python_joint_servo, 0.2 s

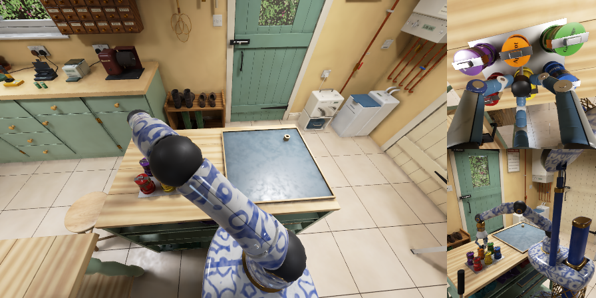R joints -61 45 -27 75 20 66 163, 456 394 147, 1 -1 -100, -65 -76 0, 32, tips 0 -24 146, 21 12 146, -21 11 146. Torso joints 583. Base. Head -4 50. Camera 17 146 743, 64 -5 -77, -8 -100 0
arm.servo_j([-1.072, 0.778, -0.479, 1.301, 0.350, 1.144, 2.849])
arm.gripper.move(0.032)
arm.move_thumb(0.000, -0.024, 0.146)
arm.move_index(0.021, 0.012, 0.146)
arm.move_middle(-0.021, 0.011, 0.146)
torso.move(0.583)
base.move(0.000, 0.000, 0.000)
head.move(-0.077, 0.871)

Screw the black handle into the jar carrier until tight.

arm.servo_j([-1.071, 0.777, -0.479, 1.300, 0.350, 1.145, 2.849])
arm.gripper.move(0.035)
arm.move_thumb(0.000, -0.026, 0.145)
arm.move_index(0.023, 0.013, 0.145)
arm.move_middle(-0.022, 0.012, 0.145)
